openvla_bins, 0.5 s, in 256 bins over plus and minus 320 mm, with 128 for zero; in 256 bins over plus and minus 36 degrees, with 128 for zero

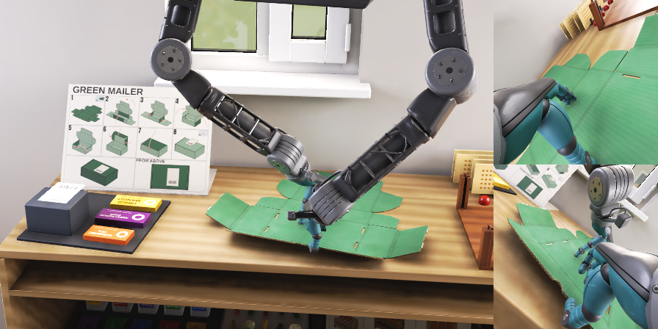R 150 177 1741, -3 81 58, -6 -58 81, 31, tips 18 14 108, 16 78 108, 6 44 74, -10 40 66. L 185 126 1926, 2 91 40, -73 29 -61, 96, tips 14 13 122, 24 -106 124, 6 -107 125, -10 -40 66. Base. Camera 867, 1 -92 -38

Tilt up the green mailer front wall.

130 119 129 135 127 128 57 128 128 128 128 128 128 128 128 128 128 128 128 128 128 128 128 128 128 238 128 128 128 128 128 128 129 129 128 128 128 128 128 128 128
